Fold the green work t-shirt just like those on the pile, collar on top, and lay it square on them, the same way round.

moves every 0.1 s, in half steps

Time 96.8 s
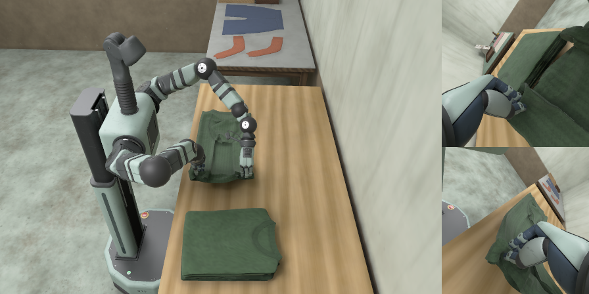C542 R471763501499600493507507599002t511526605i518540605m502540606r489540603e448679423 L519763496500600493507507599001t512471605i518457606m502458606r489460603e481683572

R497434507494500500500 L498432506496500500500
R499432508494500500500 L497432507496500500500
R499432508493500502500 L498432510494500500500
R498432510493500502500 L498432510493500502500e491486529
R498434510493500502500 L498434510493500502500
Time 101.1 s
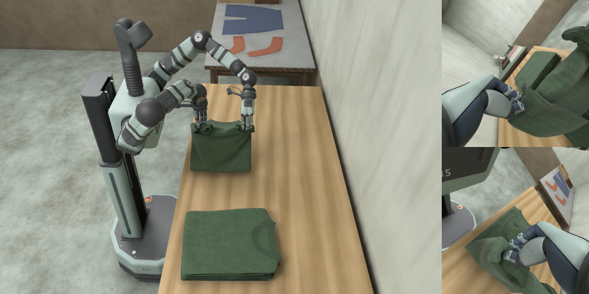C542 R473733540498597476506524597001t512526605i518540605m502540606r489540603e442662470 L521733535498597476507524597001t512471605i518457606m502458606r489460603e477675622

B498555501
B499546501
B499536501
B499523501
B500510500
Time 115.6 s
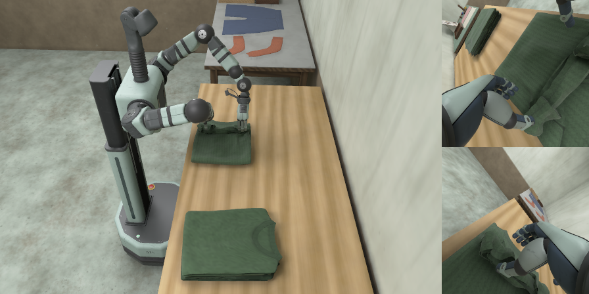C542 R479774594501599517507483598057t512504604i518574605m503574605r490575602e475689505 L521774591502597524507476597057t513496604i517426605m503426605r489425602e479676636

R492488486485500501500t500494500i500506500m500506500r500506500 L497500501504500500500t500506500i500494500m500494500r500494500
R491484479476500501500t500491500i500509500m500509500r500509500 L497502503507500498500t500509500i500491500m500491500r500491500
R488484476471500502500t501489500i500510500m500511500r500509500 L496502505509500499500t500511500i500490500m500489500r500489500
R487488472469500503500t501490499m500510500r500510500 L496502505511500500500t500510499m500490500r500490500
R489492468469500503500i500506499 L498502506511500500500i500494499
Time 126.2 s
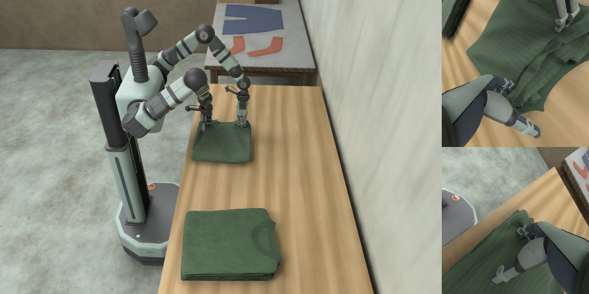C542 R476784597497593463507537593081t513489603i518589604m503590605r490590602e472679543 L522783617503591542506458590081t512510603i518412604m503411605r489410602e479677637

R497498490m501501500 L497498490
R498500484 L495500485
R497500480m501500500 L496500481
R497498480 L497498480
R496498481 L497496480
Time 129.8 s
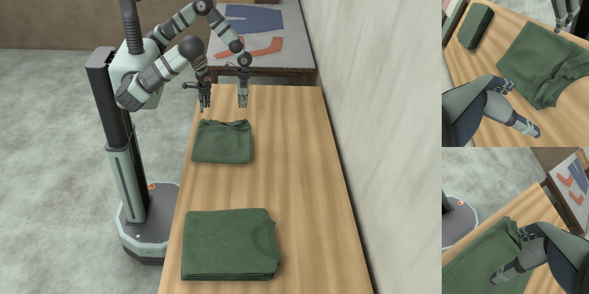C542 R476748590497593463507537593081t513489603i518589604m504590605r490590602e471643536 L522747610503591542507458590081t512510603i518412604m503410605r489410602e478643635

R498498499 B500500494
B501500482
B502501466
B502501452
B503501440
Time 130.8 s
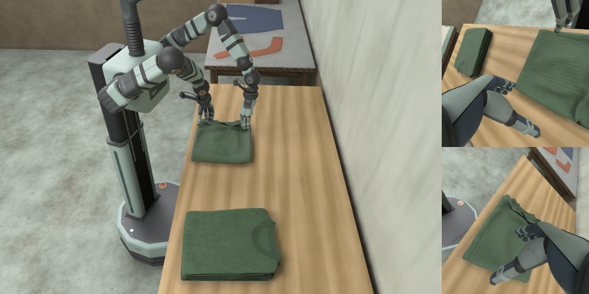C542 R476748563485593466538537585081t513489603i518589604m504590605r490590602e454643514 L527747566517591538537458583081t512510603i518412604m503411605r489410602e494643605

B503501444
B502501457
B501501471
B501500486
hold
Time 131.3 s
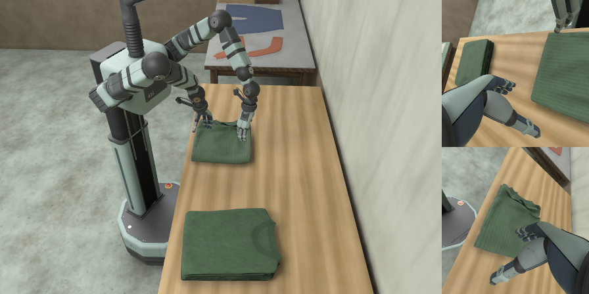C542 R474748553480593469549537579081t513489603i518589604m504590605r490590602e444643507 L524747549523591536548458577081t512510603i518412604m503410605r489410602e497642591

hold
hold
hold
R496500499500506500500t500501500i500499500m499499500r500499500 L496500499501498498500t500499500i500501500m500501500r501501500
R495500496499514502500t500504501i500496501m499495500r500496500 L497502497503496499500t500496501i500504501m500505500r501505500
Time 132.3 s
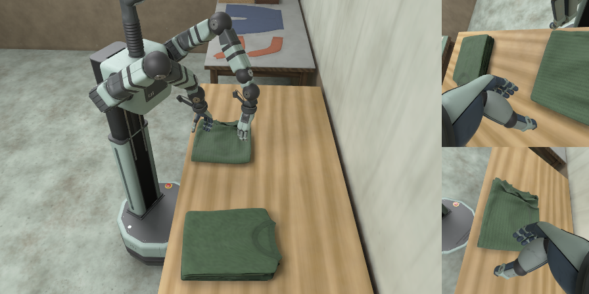C542 R473748551472591471561540568065t513500604i518577605m503577605r490577602e445643508 L524748548522589539544455578065t513500605i517424606m503423605r490422602e497644588

R493504495499526504500t500506501m500499500 L498506493503494497500i500501500m500502500
R494504493498526506500t501515500i500493500m500496500 L498506493503494497500i500501500m500501500r500502500
R494504493498528506500t500501500i500499500m500499500 L498508493505494498500t500488500i500508500m500504500
R496504494496530505500t500507500i500496500m500497500 L497508492505494498500t500498500i500500499m500501500
R494504493496530505500t500494500i500502500m500501500 L497508492505492498500t500495500i500501500m500502500
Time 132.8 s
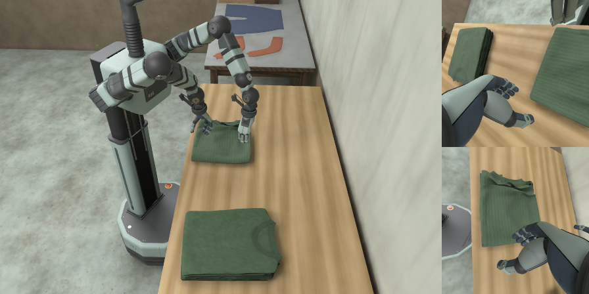C542 R471750550462589477574545550051t513509605i517572606m503574605r490575602e446644509 L524750546521587544539451578053t513493605i517428606m503427605r490425602e496646585

R494504493496532505500 L498508493505492498500t500504500i500497500m500499500
R494504493496532505500m500501500 L498508493505492498500
R494506493496534505500 L497510492505492498500
R495506492496534505500 L497510492505492498500
R495506492498534506500 L497510492505492498500
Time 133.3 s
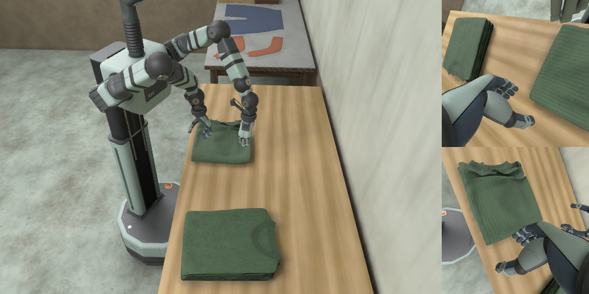C542 R470751548451586488583550522057t513505605i518574606m503574605r490575602e447645510 L524753544519584550532446578057t513495605i517426606m503426605r490425602e496649581

R495508492498536506500 L497510492505490498500
R497508492500536506500 L498510493506490496500
R497508492502536507500 L498512493506490496500
R495508492502536505500 L498514493505492498500
R495510492502536505500e504520478 L498512493507492498500
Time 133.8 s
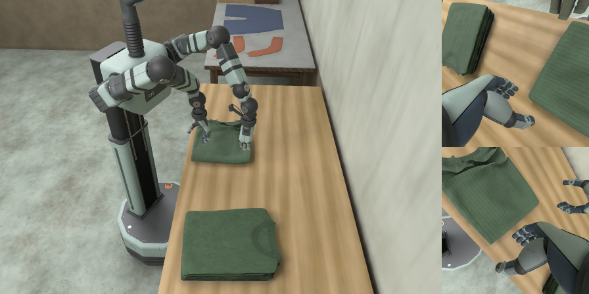C542 R470753547445583503583555497057t513505605i518574606m503574605r490575602e448648507 L524756542517581556524442578057t513495605i517426606m503426605r490425602e495653576

R495510490502538507500 L496512494508490497500
R495510490502538507500 L496514494508492497500
R495510492502538505500 L497514492507494498500
R495512492504538506500 L496514494507494498500
R495514492504538506500 L496514494507494498500
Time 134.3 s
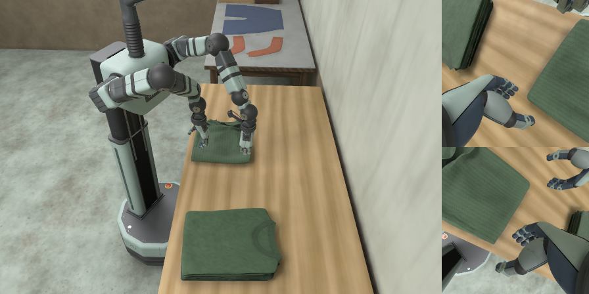C542 R469756545445580524574560470057t513505605i518574606m503574605r490575602e448652502 L524760540514577562518436575057t513495605i517426606m503426605r490425602e494658571

R495514492502538507500 L494514493507494498500
R495512492502538507500 L494514493507494498500
R496512494504538506500 L493514495507494498500
R494514493504538506500 L493516495507494498500
R494514493504536506500 L492516493507496498500
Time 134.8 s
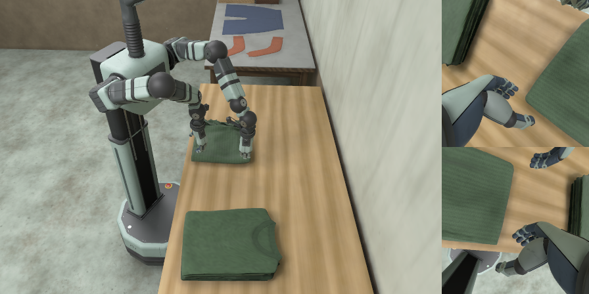C542 R468760543452575545556566449057t513505605i518574606m503574605r490575602e448657496 L523764538511572568513431571057t513495605i517426606m503426605r490425602e492664567

R497514492505534504500 L493516495507496498500
R498514493506532502500 L493516497507494498500
R500514496506532502500 L493516497507494498500
R501512496506532502500 L493516495507494498500
R502512494506530500500 L494516498507496498500
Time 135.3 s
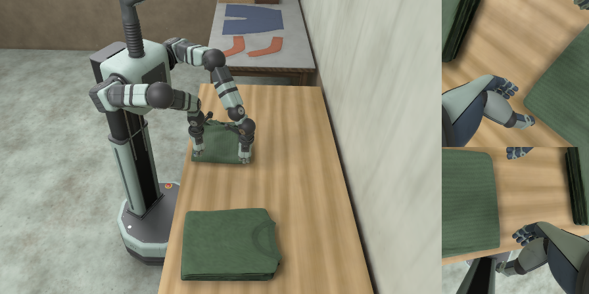C542 R469764542468571563533570437057t513505605i518574606m503574605r490575602e447662490 L521769536509567574508426567057t513495605i517426606m503426605r490425602e490670562

R502514494508530501500 L496516500507496498500
R502514494507530503500 L496516499507496498500
R503516497506530502500e494532476 L496518499507494498500
R503516497506528502500 L497518501505496498500
R503516499506528502500 L497518503504498500500
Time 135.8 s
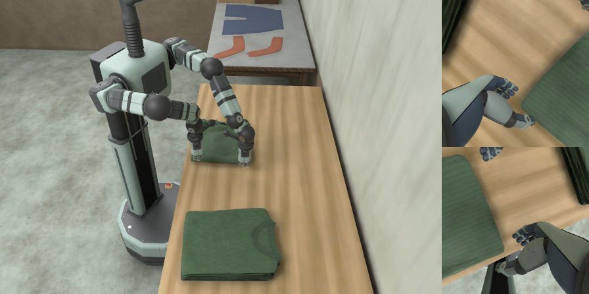C542 R470768541485566573514575435057t513505605i518574606m503574605r490575602e445669483 L521773536506562578505422562057t513495605i517426606m503426605r490425602e488678559

R501516498506526502500 L499518504
R500518500506526500500 L498520506
R500520500504524500500 L500518506
R498520499504522501500 L499520508
R499520502504518501500 L501518509
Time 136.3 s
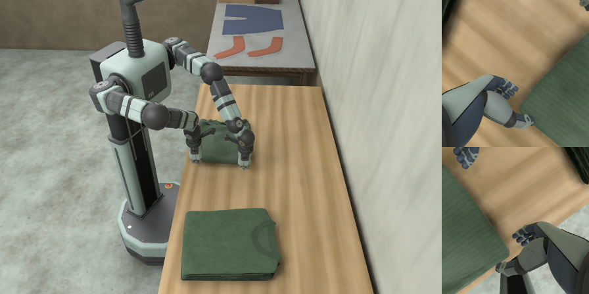C542 R471773540502563578499578437057t513505605i518574606m503574605r490575602e443675480 L521779537506561579505421561057t513495605i517426606m503426605r490425602e488683559

R499524504502512501500 L498518510
R499530508 L498518510
R500532511 L498518510
R499532513 L501516509
R499534513 L501514509
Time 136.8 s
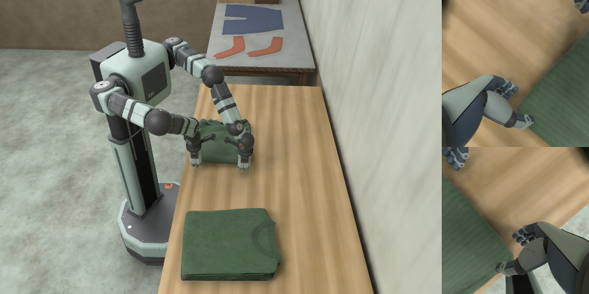C542 R472780541505562578495579438057t513505605i518574606m503574605r490575602e445682481 L521784538506561579505421561057t513495605i517426606m503426605r490425602e489686559

R499532513 L499512508
R498528510 L497512507
R499516508
hold
L499498502
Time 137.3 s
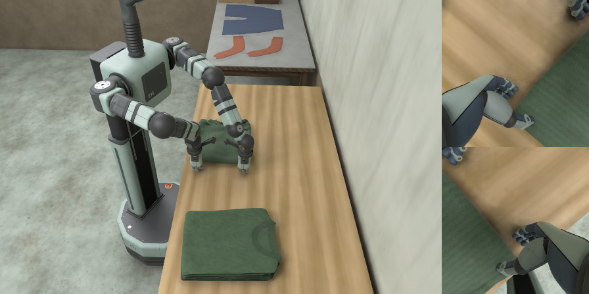C542 R472787544505562578495579438057t513505605i518574606m503574605r490575602e447686483 L521787539506561579505421561057t513495605i517426606m503426605r490425602e489688559

hold
L499498504
R498500506 L499500508
R499504513 L499502513
R501504515 L500502517
R501504515 L500502517
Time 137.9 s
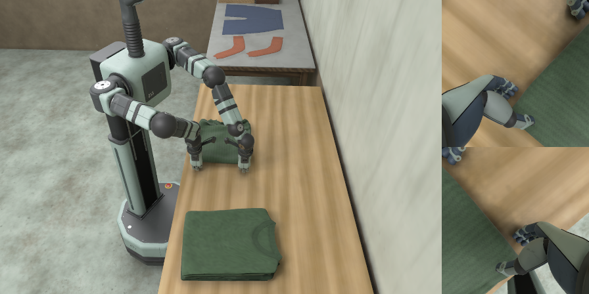C542 R472787546505562578495578438056t513505605i518574606m503574605r490575602e448687484 L521787542506561579505421561057t513495605i517426606m503426605r490425602e490687560

hold
Lm500499500
Rm500502500
hold
R499502504m500503500
R499502508 L499500508m501498501
R499500513m500504500 L499500515
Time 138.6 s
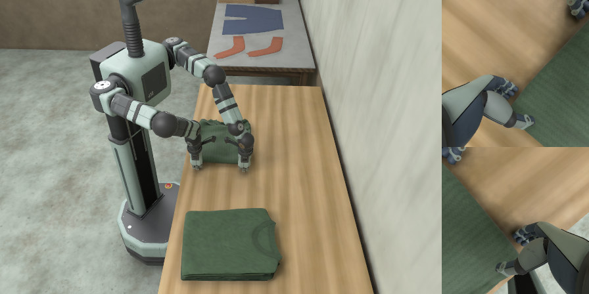C542 R472787547505562578495578438056t513505605i518574606m503573605r490575602e449687485 L521787543506562579505421561057t513495605i517426606m503427606r490425602e491686560

R500500517 L499500519m501497500
R501502520 L498500521
R500502522 L500500522
R500502523 L500502523m500498500
R500502523m500503501 L500502523m499498500
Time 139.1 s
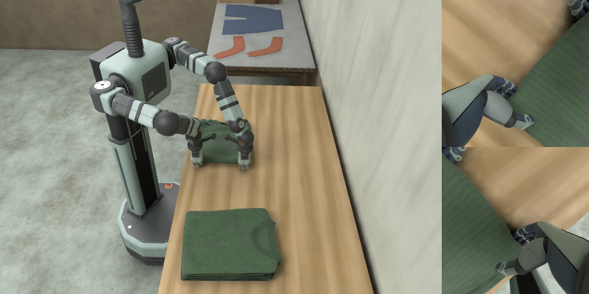C542 R472787551505562578495578438057t513505605i518574606m503574605r490575602e451688488 L521787547506562578505421562057t513495605i517426606m504426605r490425602e493684562

R501502524 L501500524m499498500
R502502522 L501500524
R500502522 L501502524
R499502519503500499500 L501502520m500499500
R500502517 L500500517
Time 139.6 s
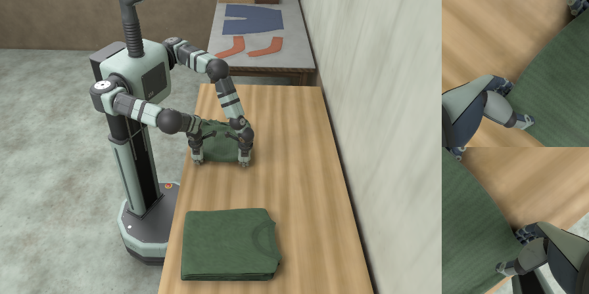C542 R472787555506562578495578438057t513505605i518574606m503575606r490575602e453688491 L522787551506562578505421562058t513495605i517425606m503425605r490425602e494681564

R499502513 L499500513
Rm500502500
hold
hold
Lm500500501
hold
hold
hold
Lm500499500
Rm500501500
Rm500501499
hold
Lm500499499
Rm500502500
hold
hold
hold
Rm500502501
Lm500498500
hold
hold
hold
hold
Lm500498501
hold
hold
hold
Lm500498500
hold
hold
hold
hold
hold
hold
hold
Lm500498499
hold
hold
hold
hold
hold
hold
hold
Rm500502500
Lm500498501
hold
hold
Lm500498500
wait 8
Rt500499500 Lt500502500i500499500
Rt500502500i500497500m500497500r500497500 Lt500498500i500503500m500503500r500504500
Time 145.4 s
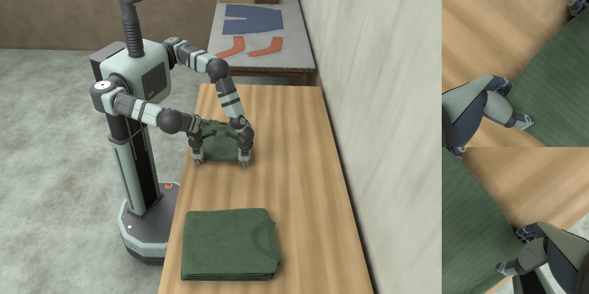C542 R473787556506562578495578438057t513504605i518574606m503574605r490575602e453689492 L522787552506561579505421561058t513496605i517425606m503426605r490425602e495681564

Rt500503500i500496500m500495500r500495500 Lt500497500i500504500m500505500r500505500
Ri500496500m500495500 Lr500505500
Rt500503500i500496500m500495500r500495500 Lt500497500i500504500m500505500r500505500
Rt500503500i500495500m500495500r500495500 Lt500497500i500504500m500505500r500505500
Rt499503500m500495500r500495500 Lt500497500i500504500m500505500r500505500
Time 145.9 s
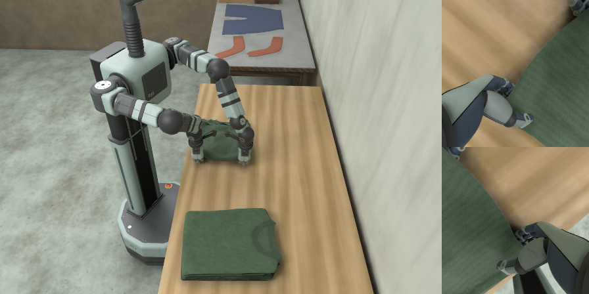C542 R473787556506562578495579438046t513508605i517567606m503567605r490568602e453689491 L522787552506561579505421561047t513492605i517431606m503433605r490433602e495681564

Rt499503500i500495500m500495500r500495500 Lt500497500i500504500m500505500r500505500
Rt500504500i500495500m500495500r500495500 Lt500496500i500505500m500505500r500505500
Ri500494500m500495500r500495500 Li500505500m500505500r500505500
Rt500504500i500494500m500495500r500495500 Lt500496500i500506500m500505500r500505500
Rt500505500i500494500m500495500r500494500 Lt500495500i500506500m500505500r500505500
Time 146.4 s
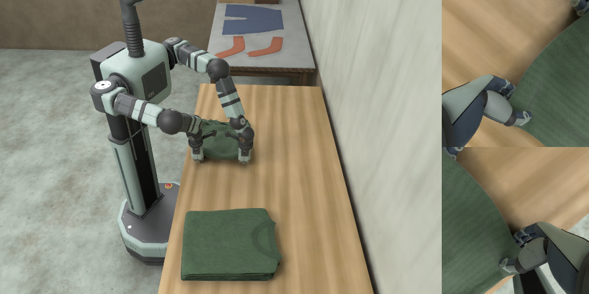C542 R473787556506562579495579438034t513513605i517560606m503559605r490560602e453689491 L522787552506561579505421561035t513487605i517438606m503441605r490440602e495681564

Rt500505500i500494500m500495500r500494500 Lt500495500i500506500m500505500r500505500
Rt500505500i500494500m500495500r500494500 Lt500495500i500506500m500505500r500505500
Rt500506500i500494500m500495500r500494500 Lt500494500i500506500m500505500r500505500
Rt500506500i500494500m500495500r500494500 Lt500494500i500506500m500506500r500505500
Rt500506500i500494500m500495500r500494500 Lt500494500i500506500m500506500r500505500
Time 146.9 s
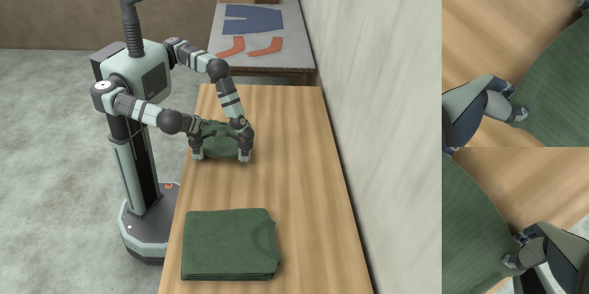C542 R473787556506562579495579438018t513521605i517551606m503552605r490551603e453689491 L522787552506561579505421561019t513479605i517447606m503449606r490448602e495681564

Rt500507500i500493500m500495500r500494500 Lt500494500i500507500m500506500r500505500
Rt500507500i500493500m500495500r500494500 Lt500493500i500507500m500506500r500506500
Rt500507499i500493499m500495500r500494499 Lt500493499i500507499m500506499r500506500
Rt500508499i500492498m500494500r500494499 Lt500492499i500508499m500506499r500506500
Rt500508499i500492498m500494500r500494500 Lt500492499i500508498m500507499r500506500
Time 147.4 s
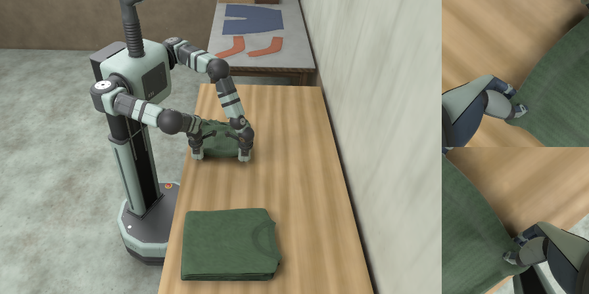C542 R473787556506562579495579438006t513526605i518544606m503545606r490543602e453689491 L522787552506561579505421561008t512474605i518454606m503455606r490456603e495681564

Rt500504499m500494499r500495500 Lt500497499r500506499
Rt500506499i499497499m500497499r500496500 Lt500495499r500505499
Rt502522493i498490496m500494497 Lt502480494i499510496m501505497
Rt504535485i498484492m501492495 Lt504467487i498517493m501508495
Rt505541479i498479489m501489494 Lt505460480i498522489m501511493
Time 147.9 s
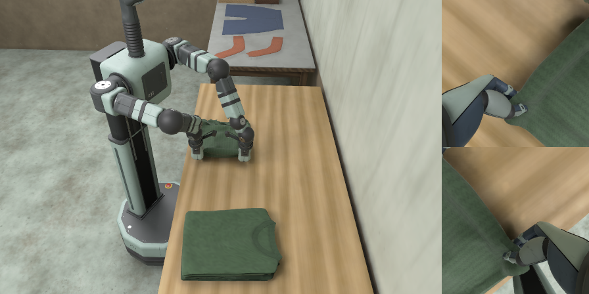C542 R473787556506562579495579438003t512527606i517542605m504542606r490539603e453689491 L522787552506561579505421561004t512473605i518457606m504457606r489460603e495681564

hold
Lt506461479i497522488m501512493
hold
Ri497478488m500488493 L497500501
R499502502 L497502501i497523488m503512493
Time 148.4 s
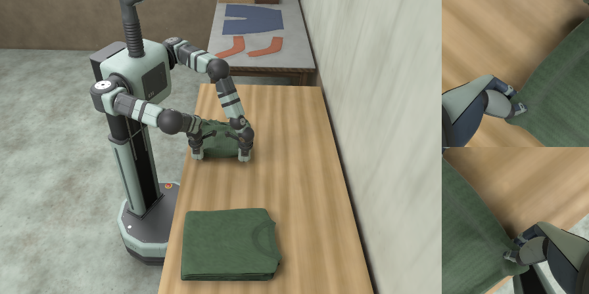C542 R473787556506562579495579438002t513527605i518542606m504542606r489539603e453689491 L522787552506561579505421561003t512473605i518457606m501458606r489459603e495681564

hold
R497502501t505539479 L499502502
R497502501 Lm502513493
R497504501 L499502502
L497502501
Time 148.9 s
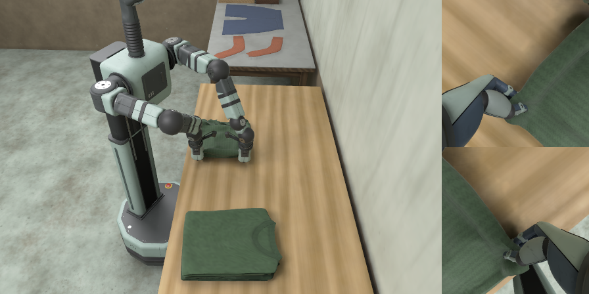C542 R472789556506562579495579439002t513528605i518542606m503542606r489539603e453690492 L522788552506561579505421561003t512473605i518457606m503457606r489459603e495682564

R500502500 L497502501
R500502500 L497502501
R497502501 L499502504
R497502501 L499502504
R499504502 L499502504
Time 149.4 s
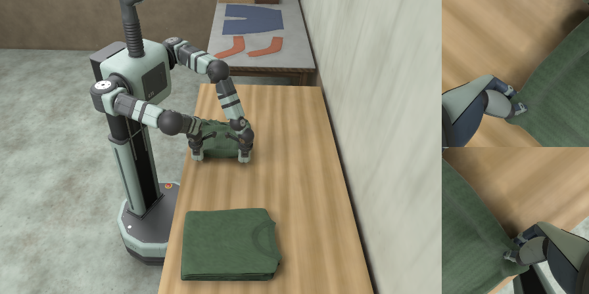C542 R473789556506562579495579439002t513527605i518542606m503542606r489539603e453690492 L522789553506561579505421561003t512473605i518457606m503457606r489459603e495682564

R499504502 L497502501
L497502501
R497502501 L497502501
R497504501 L499502502
L499502502
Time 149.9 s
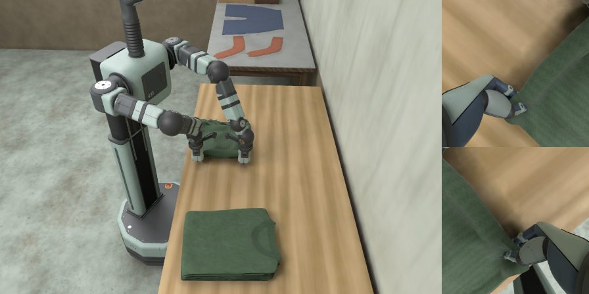C542 R473790556506562579495579439002t513527605i518542606m503542606r489539603e453691492 L522790552506561579505421561003t512473605i518457606m503457606r489459603e495683564

hold
hold
L497500501
R499502502
hold
R497500501
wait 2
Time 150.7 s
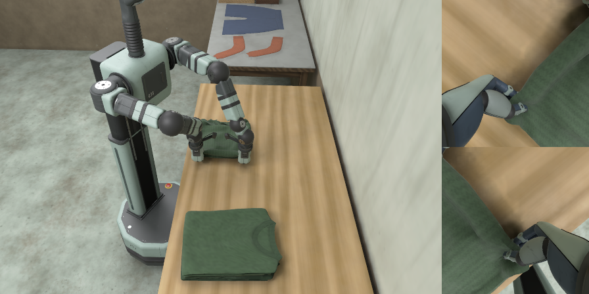C542 R473790556506562579495579439002t513527605i518542606m503542606r490539603e453691492 L522790552506561579505421561003t512473605i518457606m503457606r489459603e494684564

hold
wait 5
R499488502497500501500 L499488502498500499500
R497478501496500500500 L499478504496500500500
R497468503494500500500 L499468504492500499500
R499462504492500499500 L499462504491500501500
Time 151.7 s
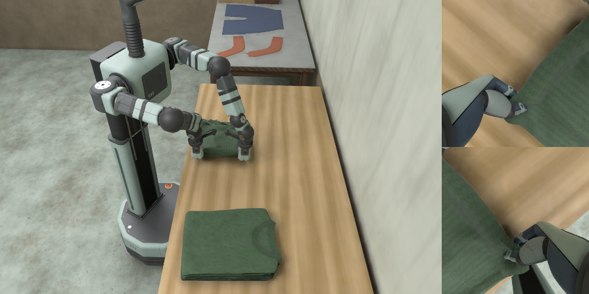C542 R472786556505564576495577436002t513528605i518542606m503542606r490539603e453688493 L522785552506564576505423564003t512472605i518457606m503457606r489459603e495679565

R497458503491500501500 L499456502491500501500
R497454503491500501500 L499452502491498501500e511458521
R499450502491500501500 L499450502491498501500e514454531
R499446504489500502500 L499448504489500500500e510452530
R499446504489500502500 L500446506489500500500
